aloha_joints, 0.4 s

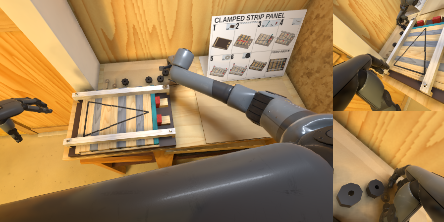R joints 33 31 -52 73 15 -50 58, 661 -162 14, 0 1 -100, 100 -4 0, 19, tips 17 22 108, 26 71 109, 6 44 75, -13 40 66. L joints -25 48 22 131 73 -74 -27, 400 378 191, 1 0 -100, -78 62 -1, 96, tips 17 13 122, 29 -106 123, 6 -107 125, -18 -107 121. Torso joints 834. Base. Head -12 63. Camera 112 -13 678, 44 -9 -89, -21 -98 0
[-0.444, 0.833, 0.386, 2.292, 1.274, -1.287, -0.468, 1.00, 0.017, 0.013, 0.122, 0.029, -0.106, 0.123, 0.006, -0.107, 0.125, -0.018, -0.107, 0.121, 0.580, 0.536, -0.913, 1.280, 0.265, -0.880, 1.009, 0.20, 0.017, 0.022, 0.108, 0.026, 0.071, 0.109, 0.006, 0.044, 0.075, -0.013, 0.040, 0.066, 0.834, 0.000, 0.000, 0.000, -0.209, 1.102]

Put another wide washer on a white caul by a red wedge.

[-0.444, 0.833, 0.386, 2.292, 1.274, -1.287, -0.467, 1.00, 0.017, 0.013, 0.122, 0.029, -0.106, 0.123, 0.006, -0.107, 0.125, -0.018, -0.107, 0.121, 0.577, 0.523, -0.917, 1.252, 0.255, -0.859, 1.012, 0.20, 0.017, 0.022, 0.108, 0.026, 0.072, 0.109, 0.006, 0.044, 0.074, -0.013, 0.040, 0.066, 0.834, 0.000, 0.000, 0.000, -0.211, 1.099]
